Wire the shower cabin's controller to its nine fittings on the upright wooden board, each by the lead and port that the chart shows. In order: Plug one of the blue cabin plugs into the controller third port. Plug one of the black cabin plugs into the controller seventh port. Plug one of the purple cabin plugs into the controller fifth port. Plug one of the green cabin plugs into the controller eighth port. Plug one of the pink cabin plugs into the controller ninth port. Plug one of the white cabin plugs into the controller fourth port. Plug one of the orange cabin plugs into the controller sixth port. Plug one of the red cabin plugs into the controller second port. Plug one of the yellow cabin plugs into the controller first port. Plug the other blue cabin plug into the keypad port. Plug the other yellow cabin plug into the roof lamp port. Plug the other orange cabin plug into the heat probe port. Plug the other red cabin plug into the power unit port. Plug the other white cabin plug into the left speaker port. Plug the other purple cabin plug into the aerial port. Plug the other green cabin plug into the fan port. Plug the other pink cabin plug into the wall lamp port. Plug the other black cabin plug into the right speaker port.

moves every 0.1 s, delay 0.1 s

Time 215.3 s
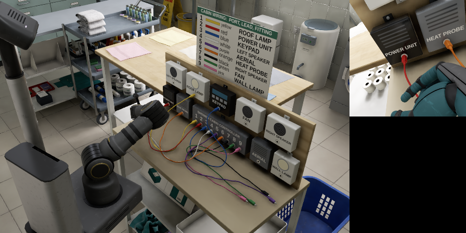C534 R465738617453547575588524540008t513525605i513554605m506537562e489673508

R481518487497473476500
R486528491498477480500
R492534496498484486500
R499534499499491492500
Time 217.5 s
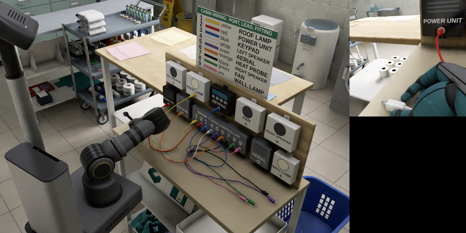C534 R454760618448564556573500568008t514525605i513554605m506537562e489686516

Ri500495500
Rt499499500i500498500
Rt500503499i501495499
Rt500507497i501492497m500500497
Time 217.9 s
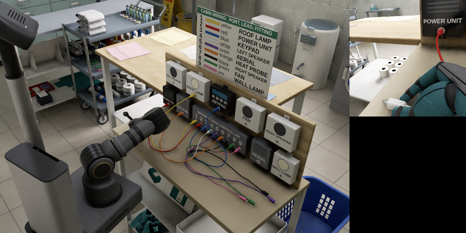C534 R454760618448564556573500568003t513529605i513551606m506537562e489686516

Rt500511496i502490496
hold
Rt500508498i501493498m500500497
Rt499504499i500496499
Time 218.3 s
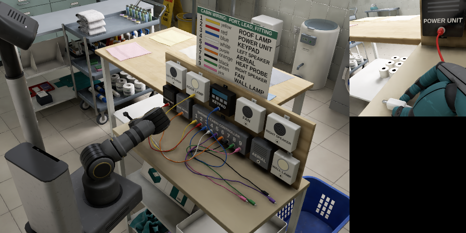C534 R454760618448564556573500568001t514530604i514550605m506537559e489686516

Rm500500497
Rt500505498i501494498m500500497
Rt500507498i501493498
Rt500508498i501492498m500500498
R500494499500502501500t499505499i500496499
R500485499500504504500i501495499
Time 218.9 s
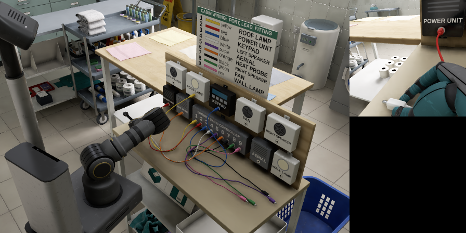C534 R454760618448564556573500568001t514530604i513550605m506537555e489686516

R502474499501509508500
R506465500501514513500t501505498m500500501e499481490
R512460501502519517500
R517459503502524521500
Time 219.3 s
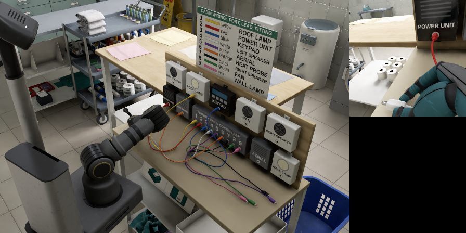C534 R455752618448559562580507560001t513529604i513550606m506537555e489680514

R520459504502526523500
R521460505502528525500t501506499i501494498
R522461505503528525500t501507498i501493497m500500499
R523462505503528525500t501509498i501492497
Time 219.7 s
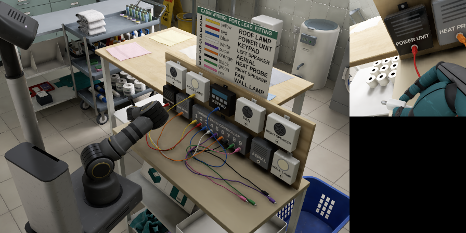C534 R462739620455546576589528536001t513529604i514550606m506537555e488674511

R524463504503528525500t501510497i501491497m500501498e497490494
R524465504502528525500t501511497i501490497e498492495
R525467503502528525500t501511496i502489496e499495497
R526469503502528525500m500500499e498497499
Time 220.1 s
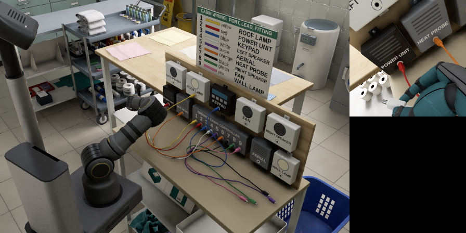C534 R468728622467534588586550512001t513530604i513550605m506538554e487672509

R527471503502528525500
R528472503502528525500
R528473504502528525500
R529474504502528525500
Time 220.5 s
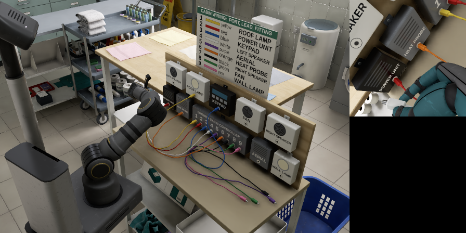C534 R479717624491526596565575486001t513530604i514550605m506538553e486671509

R530478507502526523500
R533485511502524521500
R531493515502519517500
R528500516502514512500
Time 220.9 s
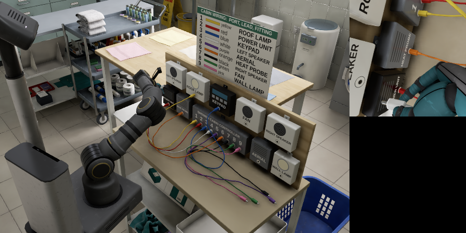C534 R488711626509525596541587473001t513530604i514550605m506538553e486672512

R519502513501509507500
R511502507
Rt502507498i501492498
Rt502504499i500495499
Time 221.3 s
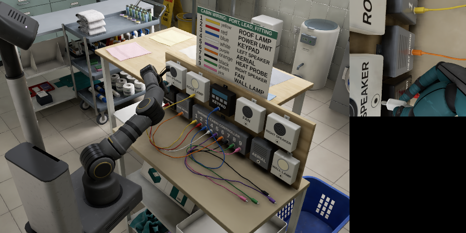C534 R495711631519526595527591469001t513530604i514550605m506538553e484676517

Rm500499501
Rm499499502
hold
R501499501
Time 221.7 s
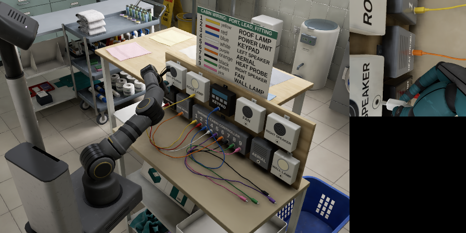C534 R495711631519526595527591469001t514530604i513551606m505537554e484676518

R503499502
R504499503
R505499504
R505499504
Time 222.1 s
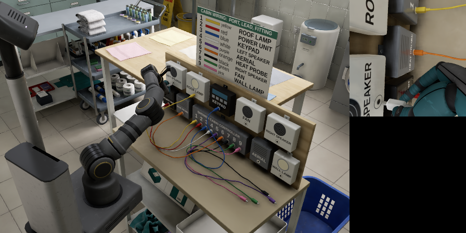C534 R496711632519526595527591469001t514530604i513551606m505537555e483677518

R505499504
R505499503
Rm500500501
Rt501506498i501492497
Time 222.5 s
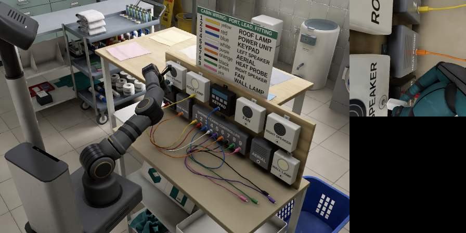C534 R497711633519526595527591469001t514530604i513551606m505537555e483678519

Rt501507498i501491497m500501500
Rt501508498i502490497m500501499
Rt502509497i502489496m500501498
Rt502511496i502487495
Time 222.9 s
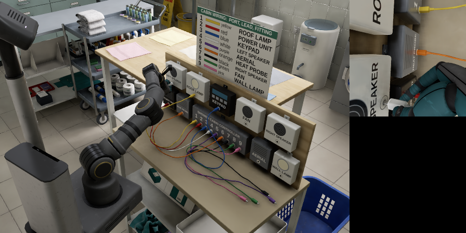C534 R497711633519526595527591469001t513531604i513551605m505538555e483678519

R503498502499501502500t503520491i504478490
R504498503497502504500t504528485i506471484
R505498504496503505500i506471484
R505498504497503505500
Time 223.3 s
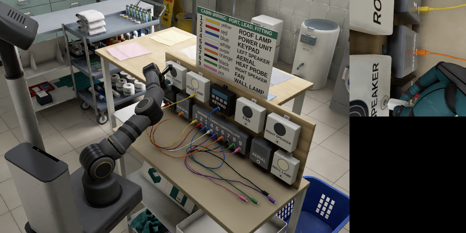C534 R498710633520528594525591468000t513532604i513550605m505538553e482678520

R505499504498502503500i506470483
Ri506470484
R504500502
hold
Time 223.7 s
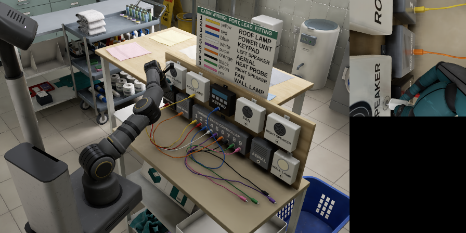C534 R498710634520532593520591464000t513533603i513550605m505538553e481679523

hold
hold
R505499503499501501500
R506498504499501502500
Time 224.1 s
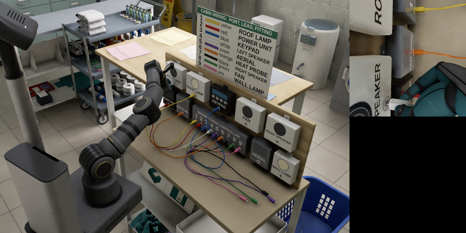C534 R498710634520532593520591464000t512533603i513551605m505538553e481679523

R507498506498502503500t506525487i507469483m500500499
R509498506498502503500
R509499507498502503500
R510499507498502502500
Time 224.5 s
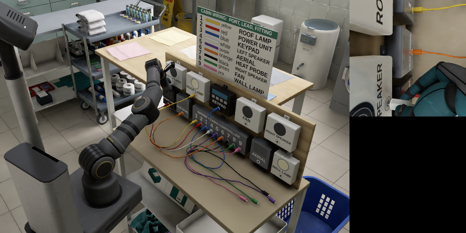C534 R499710635521535591517591461000t513533603i513551606m505538553e478681526

hold
hold
Rt505526487i507469483
hold
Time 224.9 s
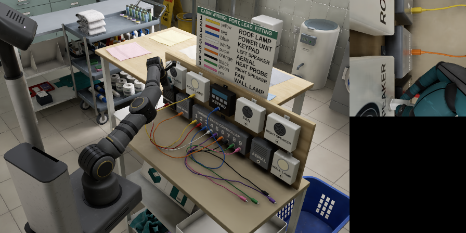C534 R499710635521537590515590459000t512534603i513551606m505538553e476682528

hold
R502500501t503513495i503483494
R499500499t501499500i500499500
R498500498t501498500i500501500
Rt500498500
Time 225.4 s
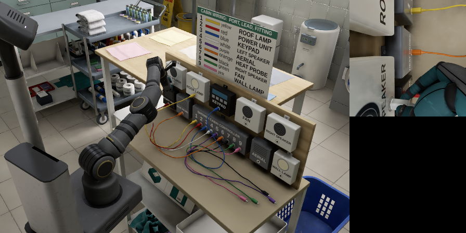C534 R499709635522537590515590460001t511533603i513554606m505538552e477681527

Rt500498500i500501500
Rt500498500i500502500
Rt500497500
Rt500498500
R499497494t501497501i500499500m500499504
R496494485t501496501i500499499
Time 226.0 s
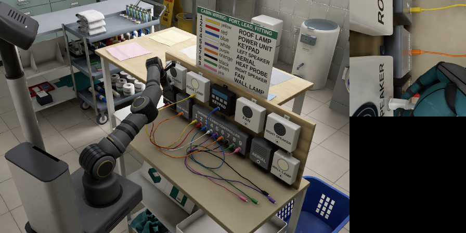C534 R499710635522537590515590460005t511529603i513556606m505538553e478680526

R500492470498497499500i500498499m500499507
R508492455494492498500t501497501m500500504
R521494441489487496500m500501503e530485450
R533497432484481494500m500500502
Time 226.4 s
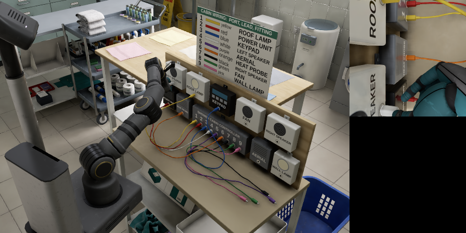C534 R500708625518539590518589458008t512525604i513555605m505537559e485675515

R541498427481478493500m500500502
R545500425479476493500m500500502
R546500425479476493500m500500502
R546501425479475493500
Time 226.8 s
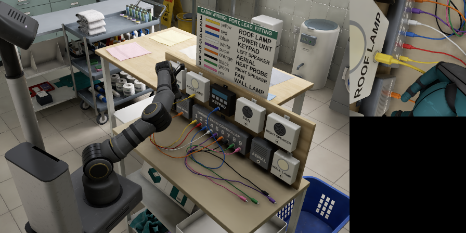C534 R511708606505553585534579449008t513525605i513554605m505537561e492673502

R546501426479475492500
R546501426478475492500
R545501427479476492500e504501465
R545501427479476492500
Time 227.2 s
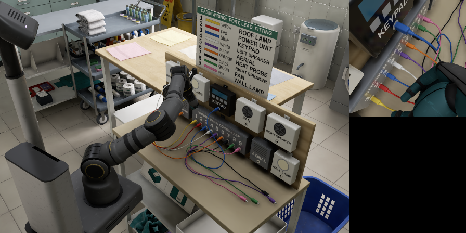C534 R528709579488573567559560445008t513525605i513554605m505536562e495671485

R545502427479476492500
R545501427479476492500
R544502427479476492500
R544502428478476492500
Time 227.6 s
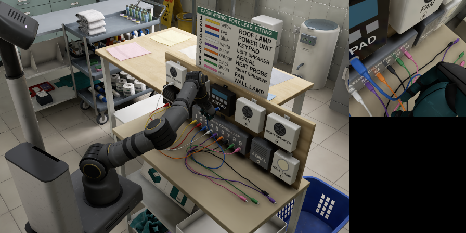C534 R543709555481587545578541452008t513525605i513554605m505536562e496672474

R544506429478475492500
R546509431476473491500
R545515435475471491500
R544520441474470490500e502510484
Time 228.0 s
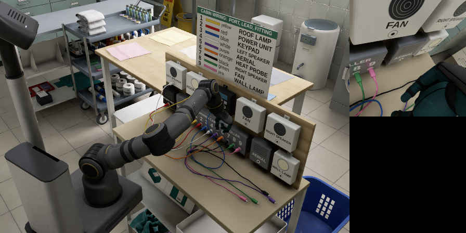C534 R556711535481596521591525466008t513525605i513554605m505536562e495672469

R542525448474470490500
R541529455474470490500
R539532460474470490500
R538534463474470490500
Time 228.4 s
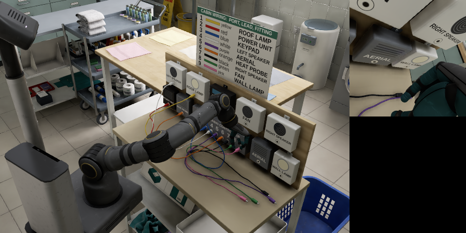C534 R571719516491599488599508493008t513525605i513554605m505536562e496675464

R537535463475469489500
R537536463475469489500
R537537463475469489500
R536537463474469490500e502519486
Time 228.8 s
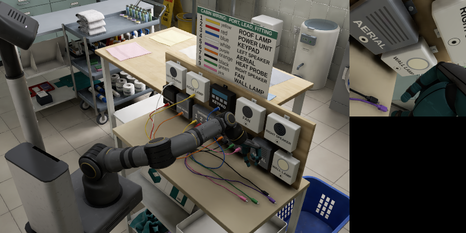C534 R585729503512591461597499526008t513525605i513554605m505536562e496679460

R534541468477472491500e504524489
R530545476481477492500e507528494
R523546486487485494500e508528500
R515540496493491497500
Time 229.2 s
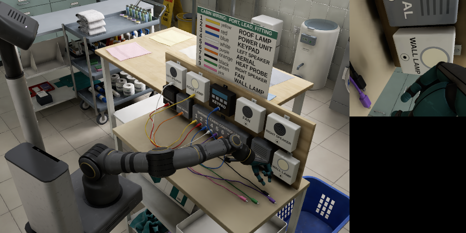C534 R597742492536577447584499555008t513525605i513554605m505536562e498686457

R508529501
hold
hold
hold
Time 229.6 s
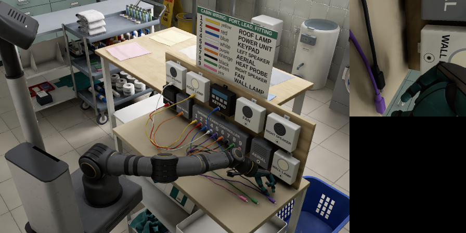C534 R601753491542572445579501561008t513525605i513554605m505536562e500692458

hold
hold
hold
R500500501
R500500502
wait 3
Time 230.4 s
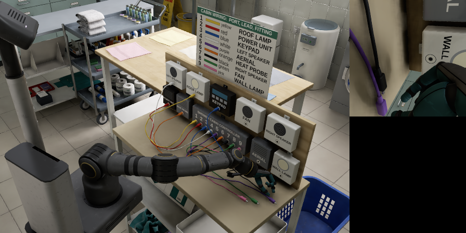C534 R601753491542572445579500561008t513525605i513554605m505536562e500692458

R500505499500499499500
R500512498500498499500
R500517497
R501518497
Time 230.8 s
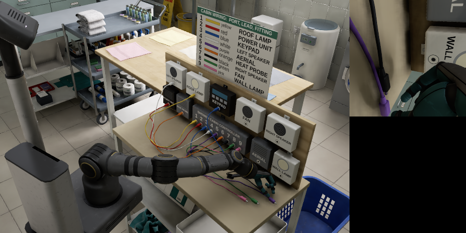C534 R601756491543572446578500562008t513525605i513554605m505536562e500694458

R501514498
R501511499
hold
hold
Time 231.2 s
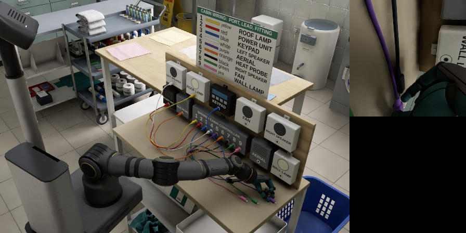C534 R602760490544572446578500563008t513525605i513554605m505536562e501696458

hold
Rt500503500i500498500
Rt500505500i500496500
Rt500505500
Rt500505500i500496500
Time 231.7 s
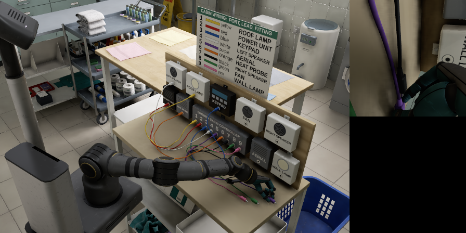C534 R602760490544572446578500563003t513528605i513551605m505536562e501696458

Rt500501500
Rt501504499i501496499
Rt501508497i501492497m500500498
Rt501511496i502490496m500500497
hold
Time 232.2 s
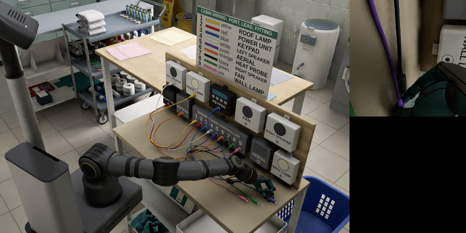C534 R602760490544572446578500563001t513529605i513550605m505537561e501696458

Rt501511497i502490497m500500497
Rm500500497
hold
hold
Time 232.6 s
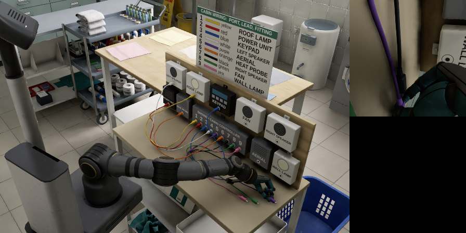C534 R602760490544572446578500563001t513530605i514550605m505537557e501696458

Rm500500497
hold
R499495501499498500500
R498485500497495499500t501511496i501489496m500501498
R495476501495490497500
R491472504493485492500e488474485
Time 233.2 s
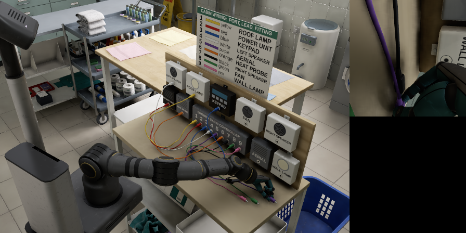C534 R602758490546571446576500565001t513530604i513550605m505537554e500693457

R487474508491479487500e485479478
R484478512489474483500e482491470
R482482514488471481500e480505463
R482483516488470480500
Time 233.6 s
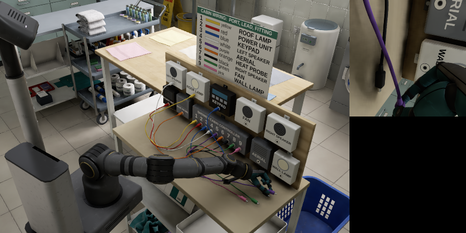C534 R599750492563560451562498578001t513530604i513550605m505538553e496688451

R482485517486469483500
R483488520484469487500
R483492522480469492500
R484496524476470498500
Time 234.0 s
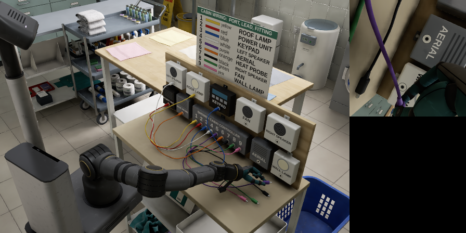C534 R593744499589537473528503596001t513530604i513550605m505538553e490690440

R485499524474473504500
R486502525471475508500
R487503525471478511500
R488502526470478512500
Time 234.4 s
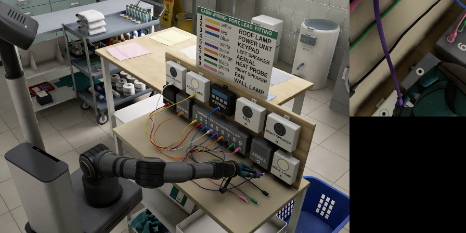C534 R588744507594534491498532595001t513530604i513550605m505538553e491677449

R489501526470479512500
R489501526470479512500
R494502526471480510500
R503504528475482509500
